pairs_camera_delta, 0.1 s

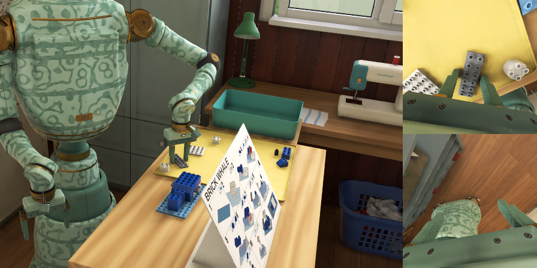R -473 293 1330, -7 90 43, -84 18 -52, 110. L -81 91 1579, -7 90 43, -88 15 -45, 45. Base. Camera 1579, 7 -90 -43

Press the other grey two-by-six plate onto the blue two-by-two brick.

R: position x=+0 y=+0 z=+0 | L: position x=-1 y=-1 z=-1 rotation rx=+0.0 ry=+0.1 rz=+0.1 grip=-40
